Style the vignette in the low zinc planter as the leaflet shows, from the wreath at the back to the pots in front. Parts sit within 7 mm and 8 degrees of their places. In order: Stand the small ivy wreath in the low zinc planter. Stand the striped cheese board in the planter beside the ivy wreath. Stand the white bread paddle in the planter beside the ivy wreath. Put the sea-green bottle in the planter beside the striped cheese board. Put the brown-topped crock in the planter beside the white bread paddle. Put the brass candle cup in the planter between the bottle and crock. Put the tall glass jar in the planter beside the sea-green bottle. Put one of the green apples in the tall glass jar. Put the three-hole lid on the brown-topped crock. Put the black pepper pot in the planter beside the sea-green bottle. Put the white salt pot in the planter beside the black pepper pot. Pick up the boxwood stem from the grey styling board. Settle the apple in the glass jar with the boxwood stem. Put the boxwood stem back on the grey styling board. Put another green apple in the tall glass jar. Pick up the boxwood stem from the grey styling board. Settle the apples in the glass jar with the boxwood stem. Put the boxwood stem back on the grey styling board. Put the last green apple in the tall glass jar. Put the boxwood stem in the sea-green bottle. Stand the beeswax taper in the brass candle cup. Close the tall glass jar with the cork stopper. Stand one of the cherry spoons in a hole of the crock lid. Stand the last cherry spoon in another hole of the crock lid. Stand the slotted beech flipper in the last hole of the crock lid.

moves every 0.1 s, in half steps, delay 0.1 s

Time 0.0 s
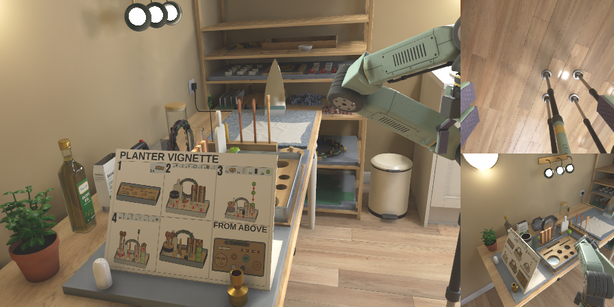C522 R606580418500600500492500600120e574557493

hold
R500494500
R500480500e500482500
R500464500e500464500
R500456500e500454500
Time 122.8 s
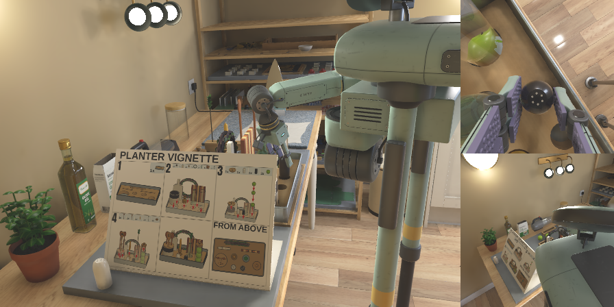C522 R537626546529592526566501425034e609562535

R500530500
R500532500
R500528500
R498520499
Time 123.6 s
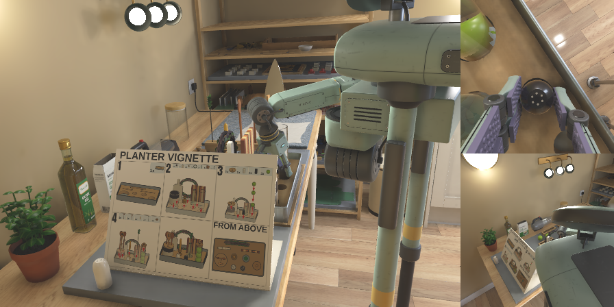C522 R537635546529592526566501425034e608566537

hold
R500500500
hold
hold
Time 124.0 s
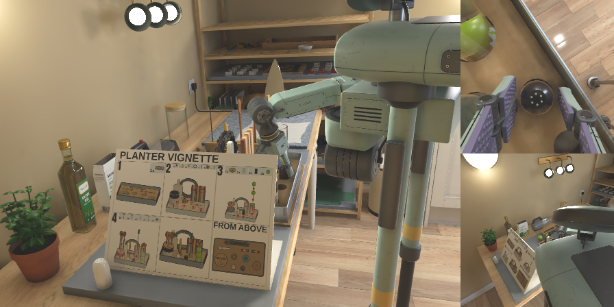C522 R537635546529592526566501425046e609566537

hold
R500488500
R500474500
R500450500
R500428500500500500511
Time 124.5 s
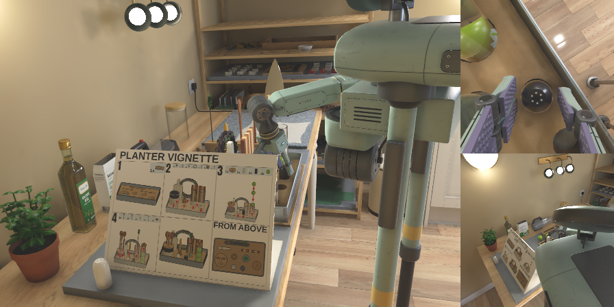C522 R537632546529592526566501425046e609565537

R498406499499500502500
R494394498496498502500
R483390493494494506500
R472394488493492510500
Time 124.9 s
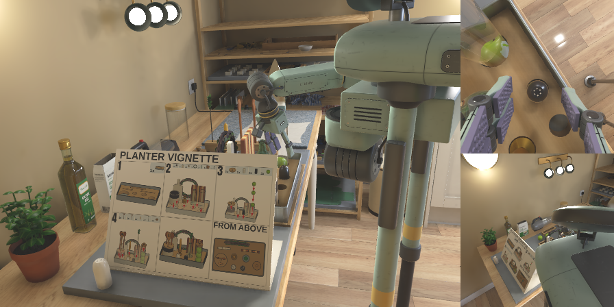C522 R537613546528593526567501425057e610557533

R454400482491490513500e475484505
R440412475490488515500e460498521
R423430468489488517500
R409448464488488518500
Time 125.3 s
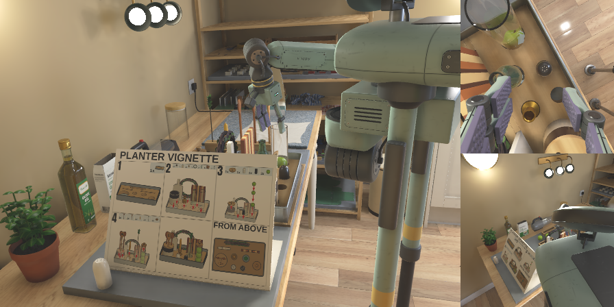C522 R528592542517596522572503430057e605553533

R399468457487488520500
R397486456487488523500
R394500457487488523500
R391508454489488524500
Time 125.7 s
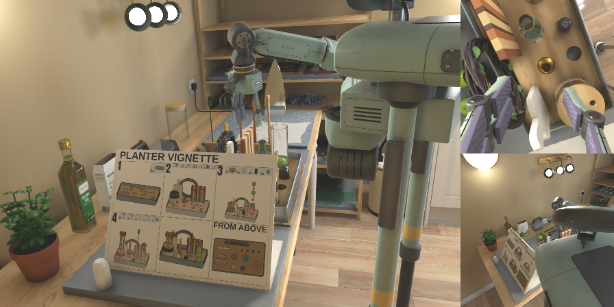C522 R508584533502599514577507436057e592551538

R394514454490488522500
R396514451490488522500e429532525
R397510449488488521500e424534521
R398506444490486519500
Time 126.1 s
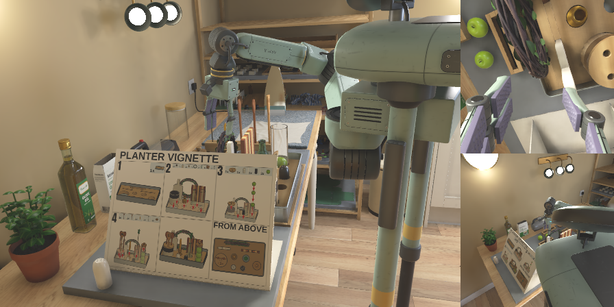C522 R486586523486599505580515442057e577555543

R399500438493486517500
R405492433495488516500
R419480430494488513500
R434468425496488509500
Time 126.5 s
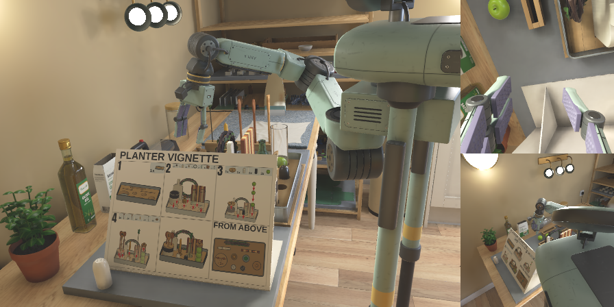C522 R465586510474597497584521449057e560557544

R450454419497488508500
R466450417499488504500e433484478
R465454412499488502500e419494473
R458466408498488499500e413488462
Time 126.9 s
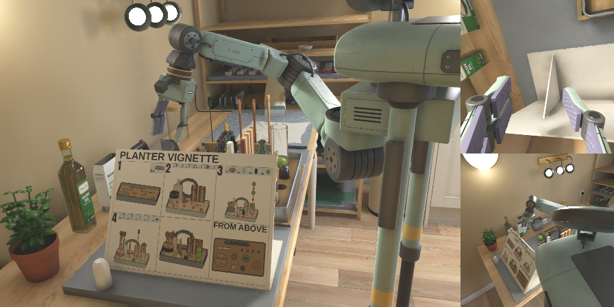C522 R454577493471595493587524456057e545552539

R451480403501488496500
R447490403502488494500
R440500403503486492500e400494437
R438510409503488492500e395514433
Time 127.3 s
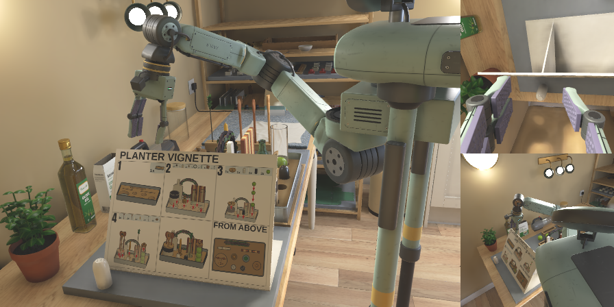C522 R444572473475596491591521464057e526548528

R437520410502490489500e402512423
R439528412503494488500e413504414
R441540415506496487500
R445556423509498487500
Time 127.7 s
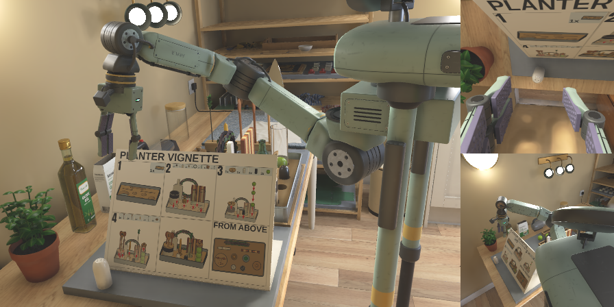C522 R431575454484598491595513472057e506550512

R452574435508500488500
R459588446505500489500
R467600459505500489500
R477602470506500492500e471538471
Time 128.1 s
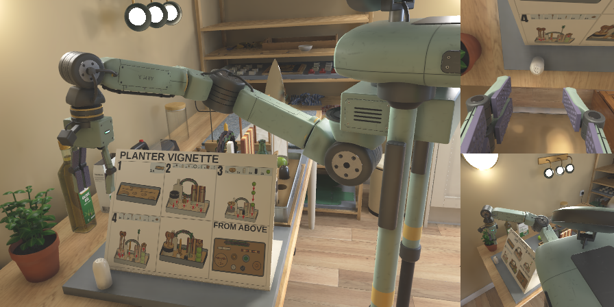C522 R421590439494600496596505473057e492555495

R484600480503500495500e480536487
R492592487502500497500
R494578494
R498558496500500500500
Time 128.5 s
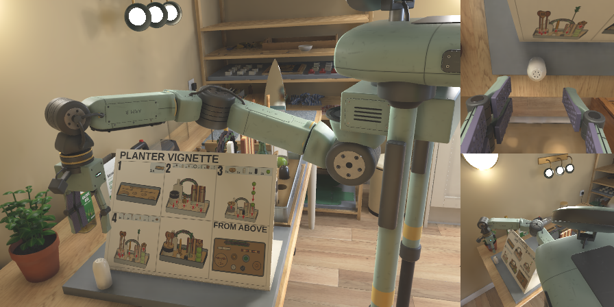C522 R418611434500600500596500473057e487564490

R500538500
R500524500
R500512500
R500504500
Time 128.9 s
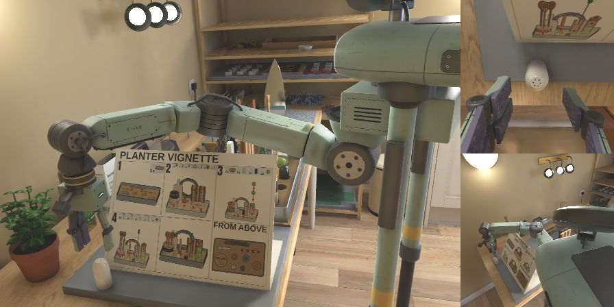C522 R417620433500600500596500473057e486568491

hold
hold
hold
Re502486497
Re508460491
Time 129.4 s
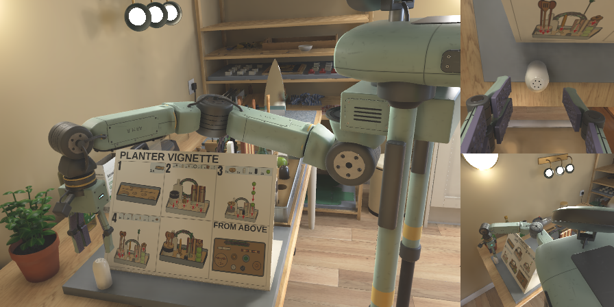C522 R417621433500600500596500473057e486568491

Re513444487
Re515440484
Re515440477
Re516442472
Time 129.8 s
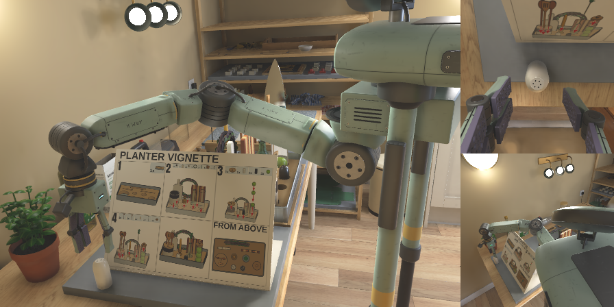C522 R417621433500600500596500473057e489558489

Re515446469
Re515450467
Re513460470
hold
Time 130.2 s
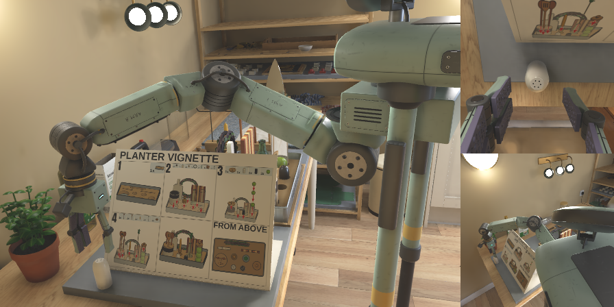C522 R417621433500600500596500473056e492547483

hold
hold
R500510500
R500524500e493514507
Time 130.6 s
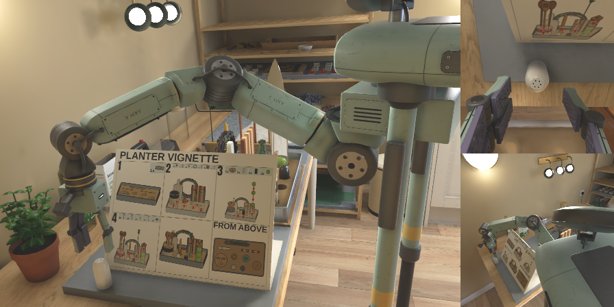C522 R417621433500600500596500473056e493544481

R500542500e486532517
R500554500e482548527
R500558500e482552527
R499550502e486546522
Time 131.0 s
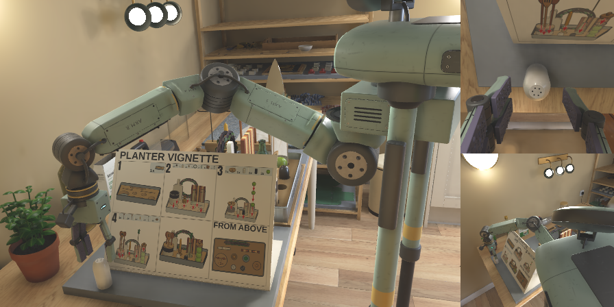C522 R417629433500600500596500473057e490550484

R500538500e490536515
R500522500e493524510
R500510500e497512505
Re499504502
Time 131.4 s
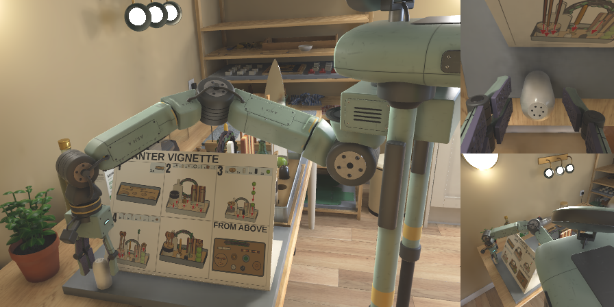C522 R417637433500600500596500473057e488558487

hold
R500500500500500500465
hold
hold
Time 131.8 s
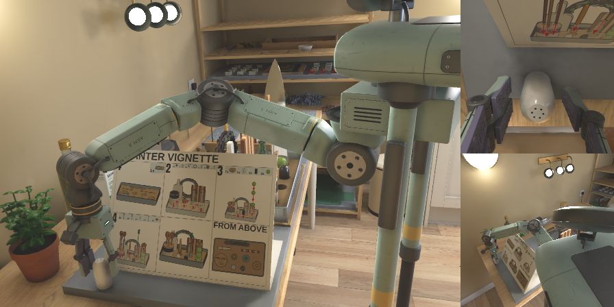C522 R417637434500600500596500473054e488559488

hold
hold
hold
hold
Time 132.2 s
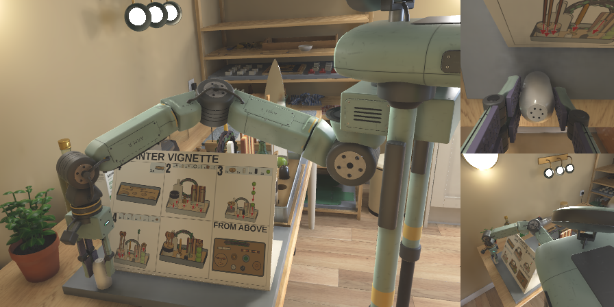C522 R417637434500600500596500473035e488559488

hold
hold
hold
hold
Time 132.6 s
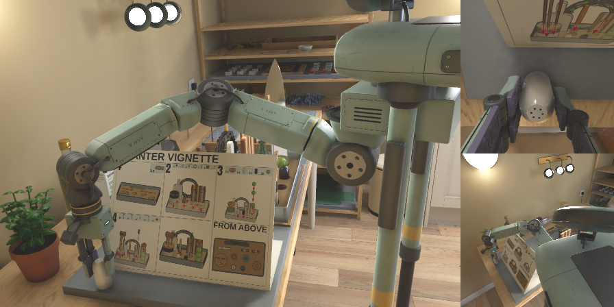C522 R417637434500600500596500473034e488559488

hold
R500490500
R500474500e501500506
R500450500e502504511
R502430501e502504511
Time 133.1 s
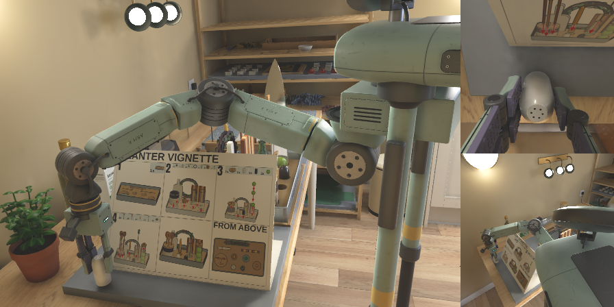C522 R417634434500600500596500473034e488559488

R502408501e504496505
R503394502500498500500e504488501
R505390503501496498500
R510394507501494498500
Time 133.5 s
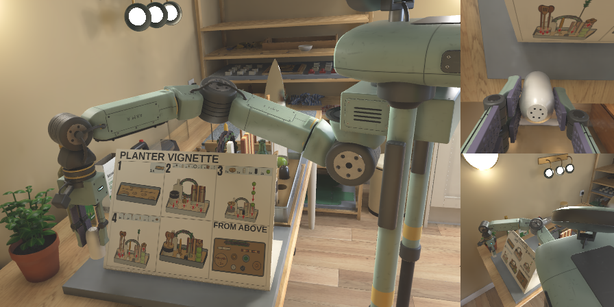C522 R418614434500600499597500474034e489558490

R515392510500490500500
R521396516502488501500
R526396522500488500500e517470504
R533402526501488498500e518478512
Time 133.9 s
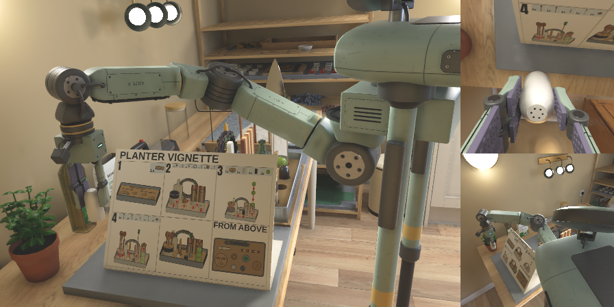C522 R421591437499600500598501481034e493549489

R544408539501488498500
R555416544501488498500
R564432552501488498500
R574446558499488497500e546490564
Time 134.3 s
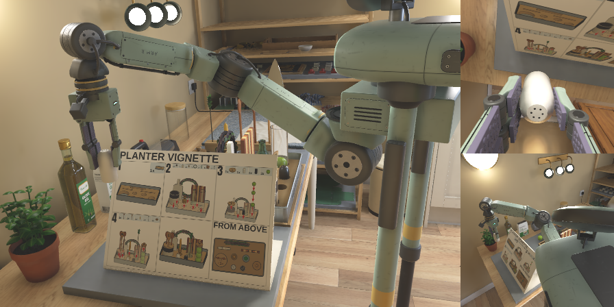C522 R431572445499600500599501490034e499542494

R580464565499488497500e547506577
R583478570499488497500
R583486570501488498500
R583492570501488498500
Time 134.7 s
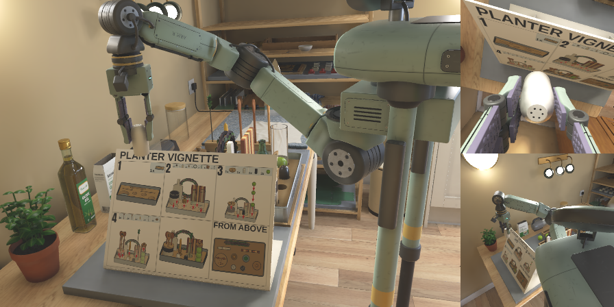C522 R448565459499600500600501499034e510541509

R585496571499486497500
R585500571499486497500
R581504566499488497500e581510556
R575510561499490497500e580512550
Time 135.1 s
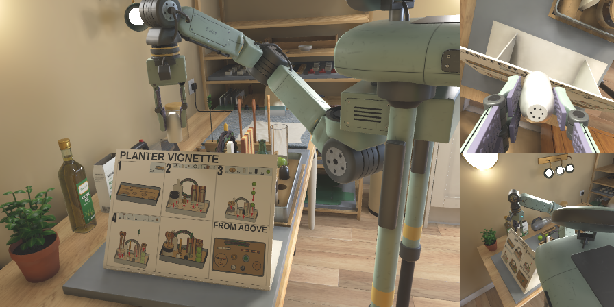C522 R465564473499600500600501509034e525543524

R569520555501490498500
R562528551501490498500
R565528555499490497500e574526540
R578526563499490497500e598518536
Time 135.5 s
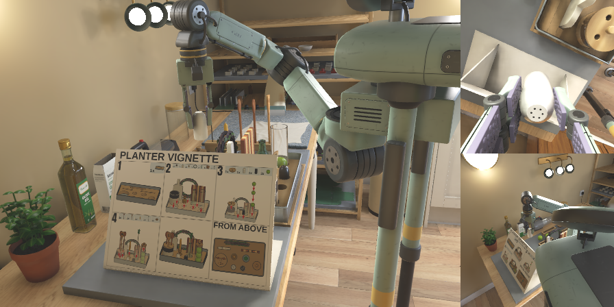C522 R479568485499600500599501516034e540547535

R585518568498488499500e614512527
R586514569500488500500e621510520
R585510568501488498500e625500503
R586510566499488497500e629494489
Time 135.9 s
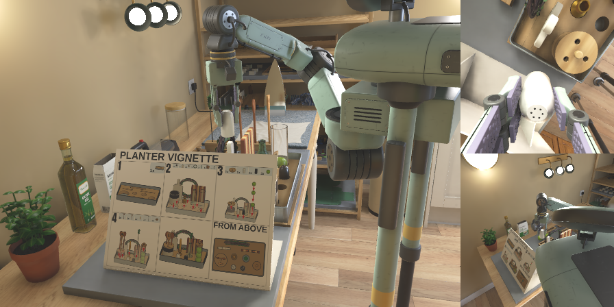C522 R497572500499600500597501524034e563551541

R586512566499488497500e625500482
R586516569501488498500e624504476
R580530565501488498500e614514472
R573548560501488498500e611512463
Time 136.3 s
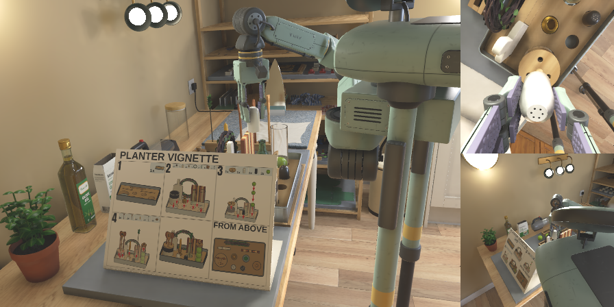C522 R515575514499600500594501533034e591551539

R566568553500486500500e598524464
R557580545500486500500e586530468
R542590535500488500500e567536475
R533598529501490498500e558528474
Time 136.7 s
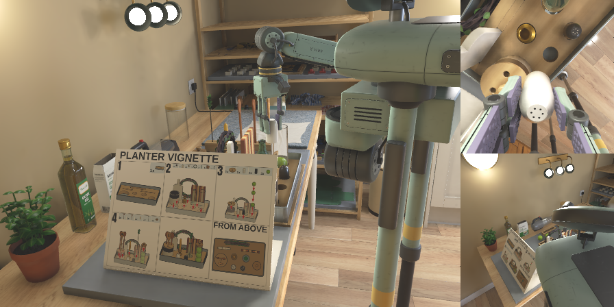C522 R528590525500600500591500542034e612557532

R526602519500490500500e544522477
R518600512500492500500e534532489
R512588508502494501500e520540499
R506576506e512540503
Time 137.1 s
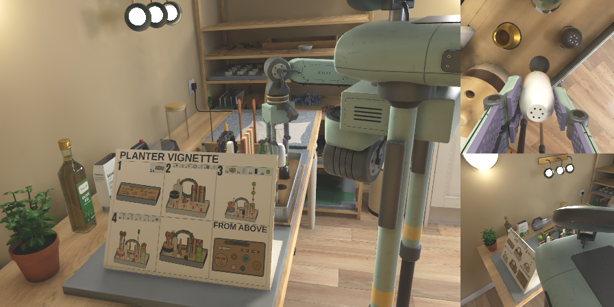C522 R533612528500600499588500548034e621563528

R502560504e508530503
R502546501
R500532500500500500500
R500522500
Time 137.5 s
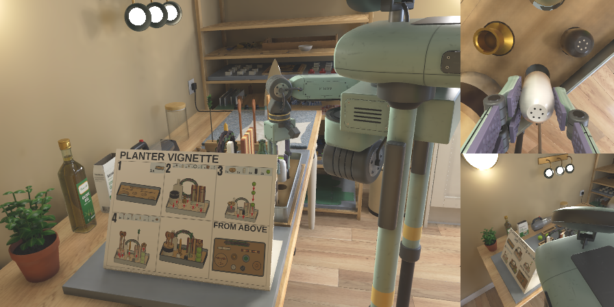C522 R533624529500600500587500549034e623570529

R500512500
hold
hold
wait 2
R500506500
